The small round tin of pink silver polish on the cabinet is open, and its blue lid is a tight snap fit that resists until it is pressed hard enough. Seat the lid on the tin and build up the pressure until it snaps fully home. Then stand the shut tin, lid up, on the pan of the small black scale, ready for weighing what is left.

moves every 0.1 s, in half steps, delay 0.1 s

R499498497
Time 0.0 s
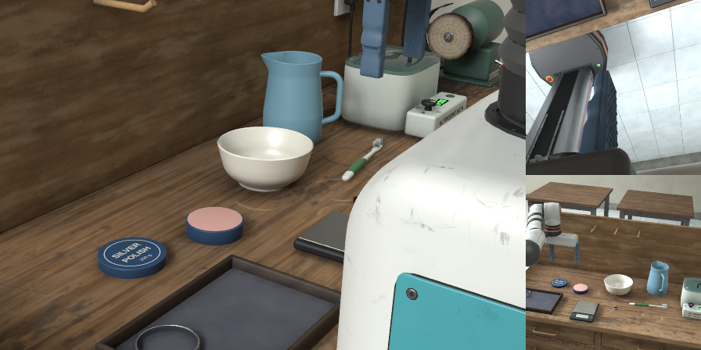C522 R530552447500600500555500583096e586513412

R498500499
R495502507501498503500
R490504516502498507500
R487506525505496510500
R484510534506494513500
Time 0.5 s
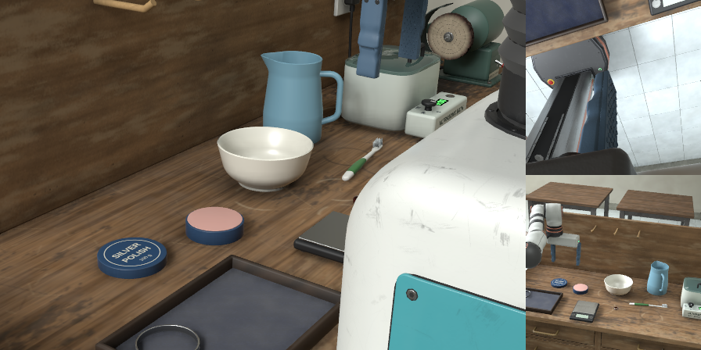C522 R529553451495600502553501585096e586517414

R478516545507494517500
R473522552508492520500
R469530557509492522500e479582531
R465538562509494522500e470594530
R459546562510494520500e459592526
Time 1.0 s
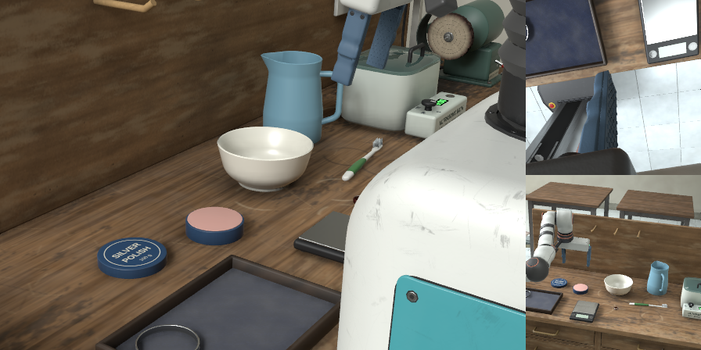C522 R521561468474596508546505589096e582536421

R452554557509494518500e452592521
R444564550509494518500e440592515
R437574541507494515500
R431580528507492511500
R421582512506490506500
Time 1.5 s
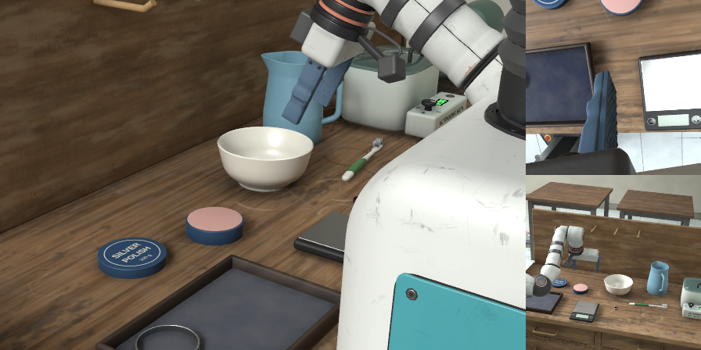C522 R505581479461591510538506592096e564560424

R416582498503488503500
R410578485504486501500
R408574472503486499500
R410566460503484497500
R414554450504482495500
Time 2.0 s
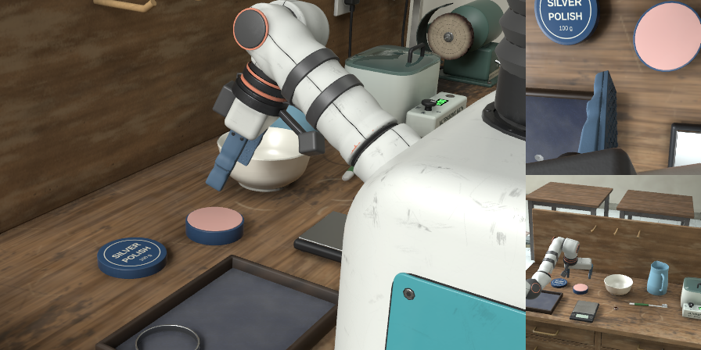C522 R481601473461592506524504597096e539575417

R419544446505482493500
R428534447505482493500
R438524448504482495500
R450518455501486496500
R464512464501490496500
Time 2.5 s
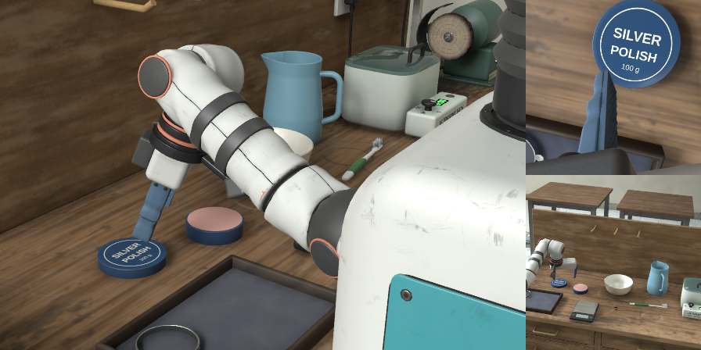C522 R464609461465594502510501600096e521579407

R477506475503492499500
R488502485
R496500494500498500500
hold
hold
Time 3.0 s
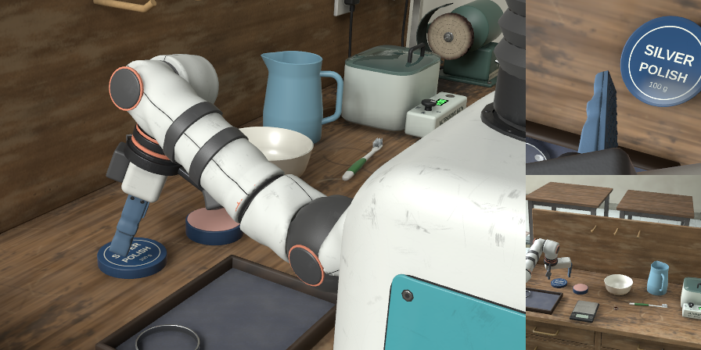C522 R460610458466594502506500600096e518579405

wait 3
R501496496
hold
R501498496
hold
hold
R503510497
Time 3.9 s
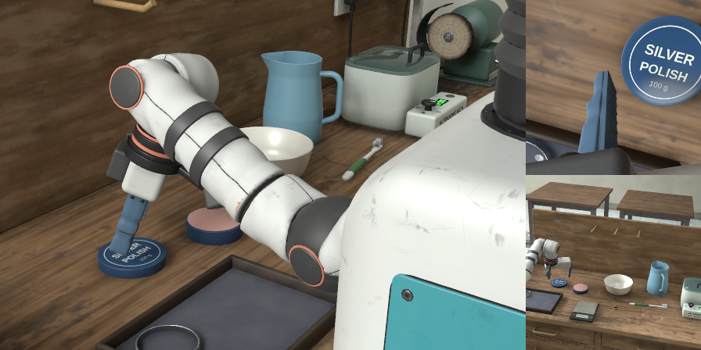C522 R461610458466594502506500600096e519579405

R503520497
R503522499
R501520498
R501520498
R501522498
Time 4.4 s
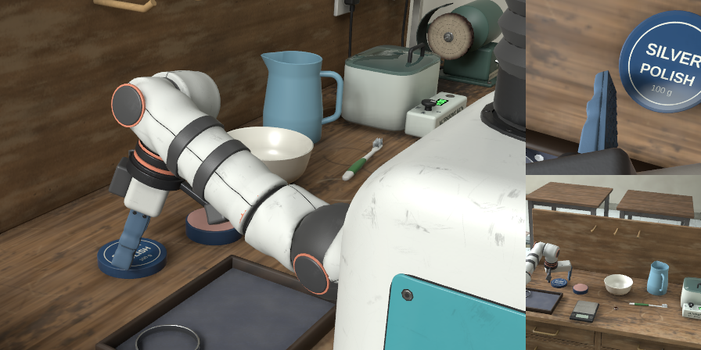C522 R461617458466594502506500600096e520581404

R503518499
R502512501
R501506503
hold
hold
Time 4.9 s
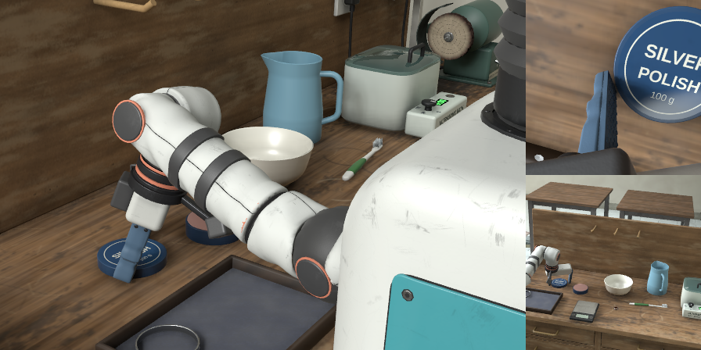C522 R461620459466594502506500600096e520581404

R501498498500500500460
R500498500500500500460
R500498500502500501460
R501498498502500501460
R501498496500500500490
R501498498500500500490
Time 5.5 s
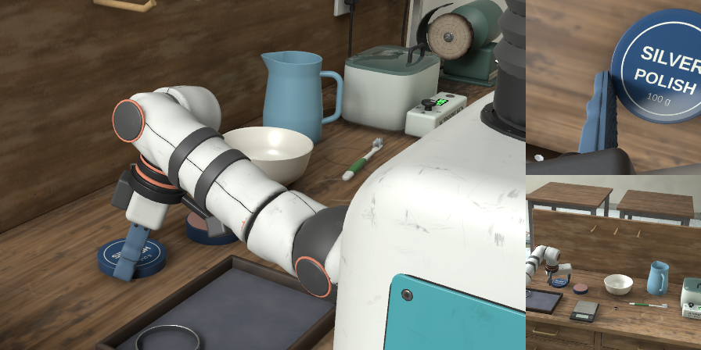C522 R461619459465594502506500600086e520581404

R501498498500500500490
hold
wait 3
R500476500500508500500
R501454504498516499500
R508452513498524499500
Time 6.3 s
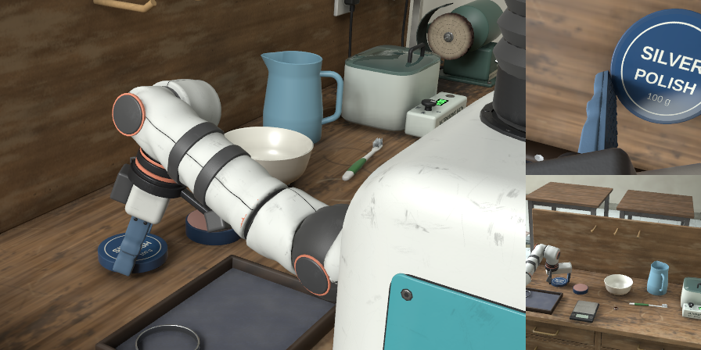C522 R461613460466594504514501599085e519580405

R517460525500530500500
R522474533500532500500
R525488537500534500500
R526496539500536500500
R526498539503538499500
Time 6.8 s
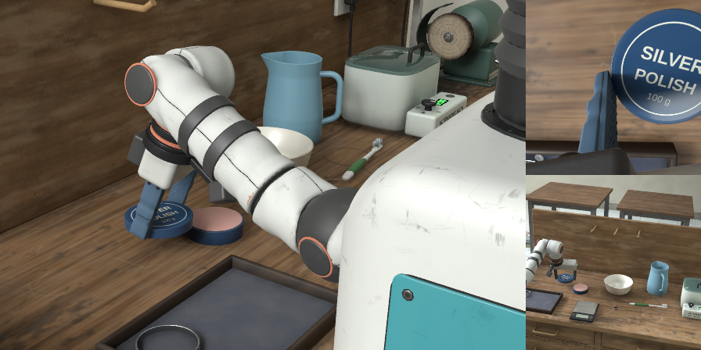C522 R467609469468594513542502591085e521578408

R528498542503538499500
R526498541500536500500
R526498539500534500500
R526498535502532501500
R523498531502526501500
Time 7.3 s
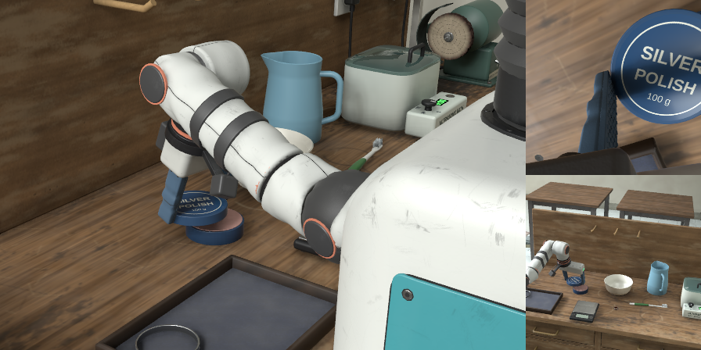C522 R475609481475594523570501571085e522575411

R519498526501522498500
R514498520501518498500
R511498512502514501500
R508498507
hold
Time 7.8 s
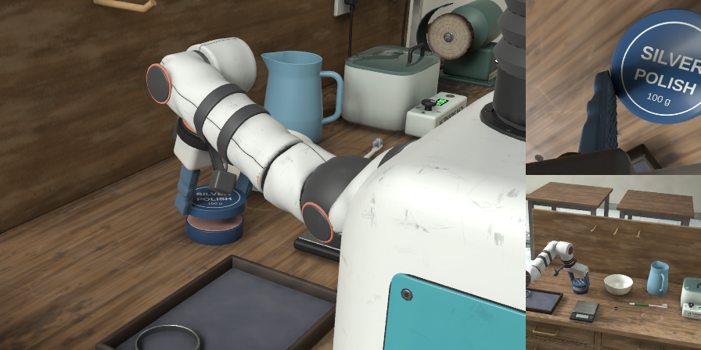C522 R478609486479594527580501560085e522572413

hold
R499498496
R499500496
R499506496
R501514498
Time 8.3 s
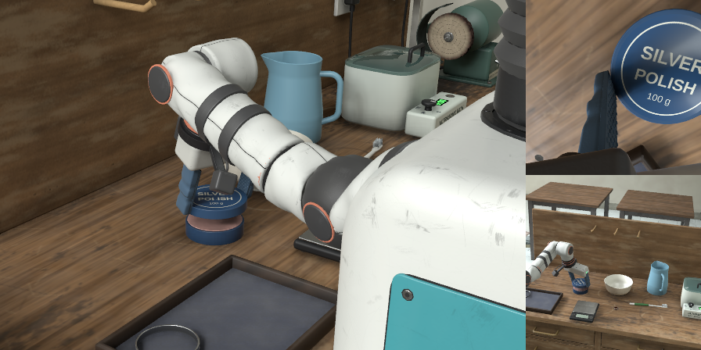C522 R478610486478594527580501560085e522572413

R501516498
R501514496
R501510496
R501508498
R501508498
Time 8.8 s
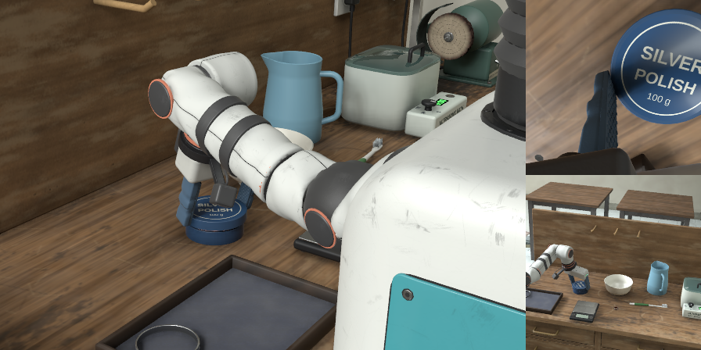C522 R478614486479594527580501560085e522573412

R501508498
R501506498
hold
hold
hold
R501502496
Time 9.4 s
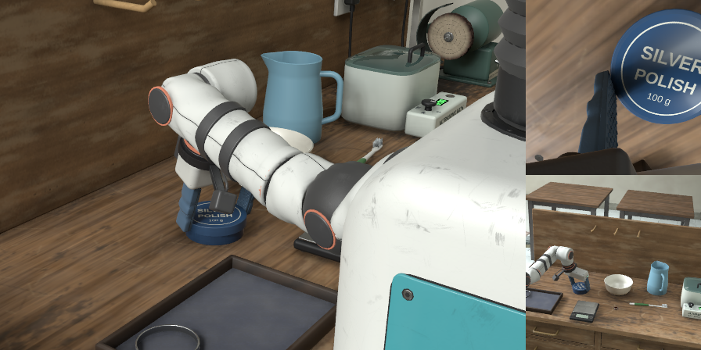C522 R478616486479594527580501560085e522574412

R501506496
R499508497
R499510497
R499514497
R501518498498500499500
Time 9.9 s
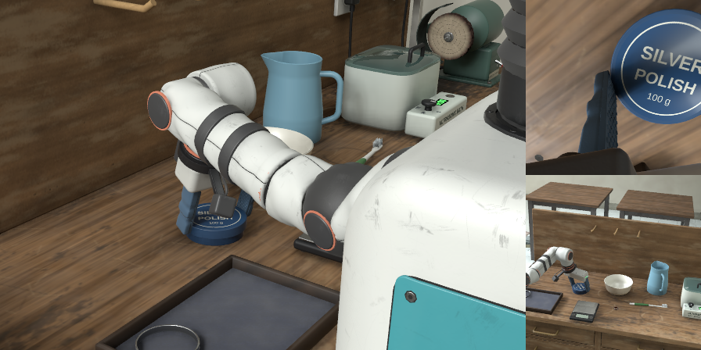C522 R478617486479593529580499560085e522574412

R501520498
R499520496
R501520498
hold
hold
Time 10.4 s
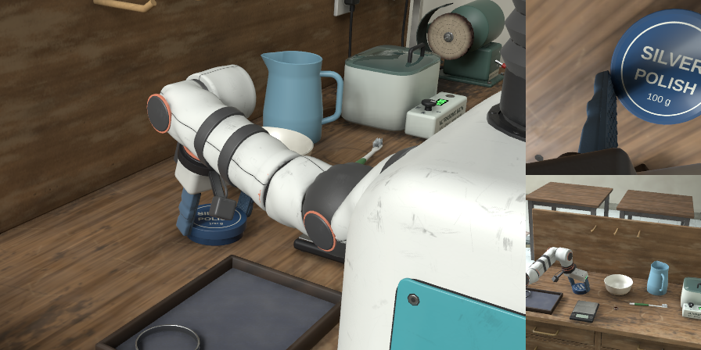C522 R478617486479593529580499560085e522574412

R501500498498502499500
R503478499498506499500
R518452498500512500500
R538438494502516501500
R567452492502522501500
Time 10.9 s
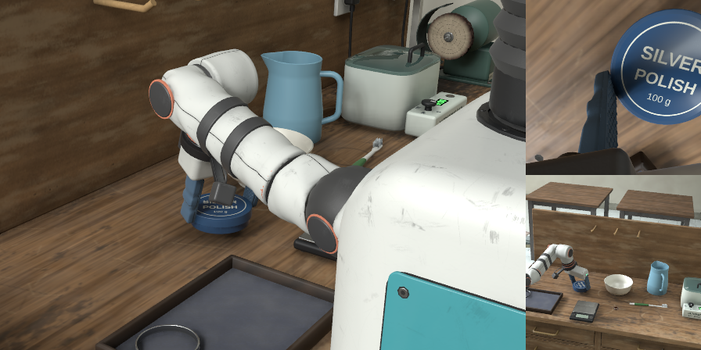C522 R482609486481593531585500553085e525576412

R587476493500528500500
R596492494498530499500
R596498494498530499500
R589498493501526498500
R581498493501524498500
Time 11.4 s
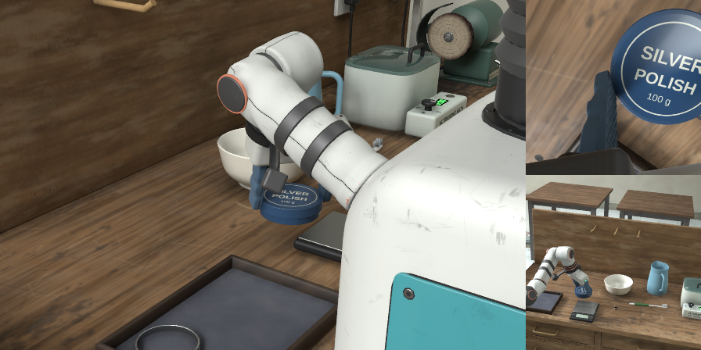C522 R509606485491593535597500525085e550581415

R570498493498522499500
R557498495498518499500
R546498495501514498500
R534496495501510498500
R518496496
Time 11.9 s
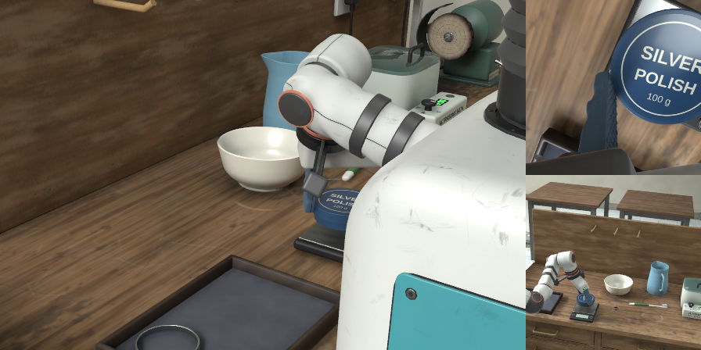C522 R521606484496593536599500512085e570572417

hold
hold
hold
hold
R501510498
R501520498500500500500
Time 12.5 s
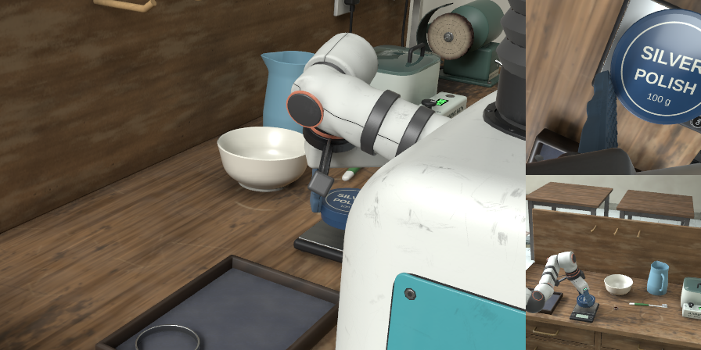C522 R522606484496593536599499512085e571572417

R501520498
R501514498
R499510497
R499508497
hold
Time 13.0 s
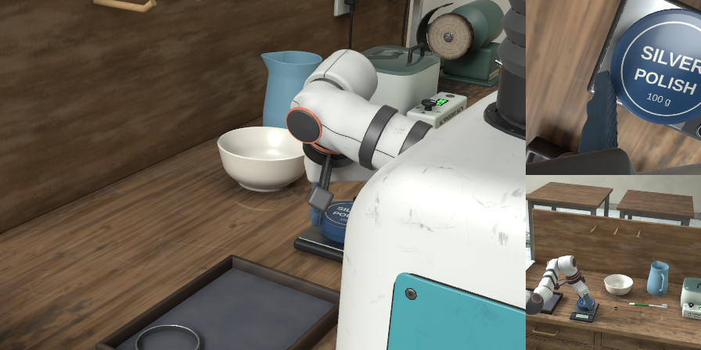C522 R522611484496594535599500512085e570575416

hold
hold
R501500498500500500510
hold
hold
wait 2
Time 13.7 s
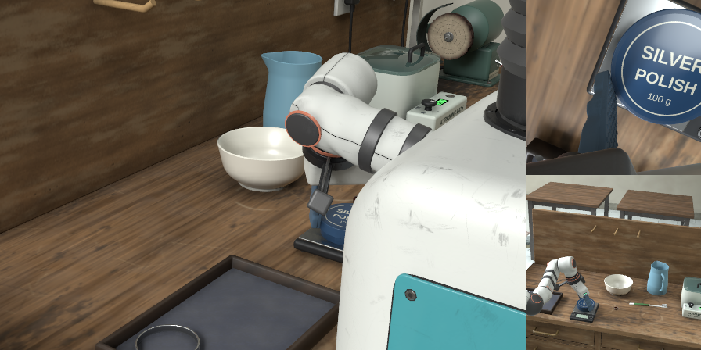C522 R522612484496593535599500512096e570574416

hold
R497496497
R493494495
R492482497
R496464499
R499448496
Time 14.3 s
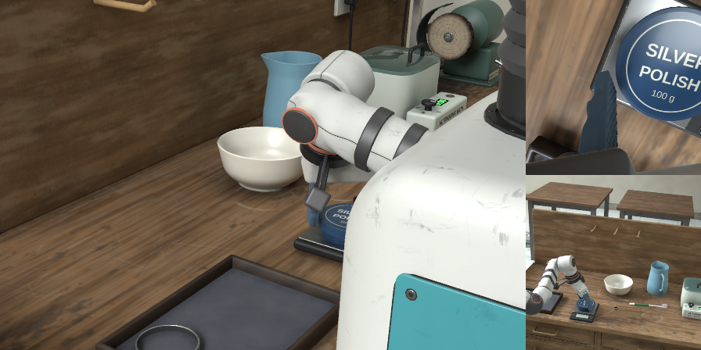C522 R521608484496594535599500512096e569574417

R500436494
R501434492
R501438490
R500444489
R501454490
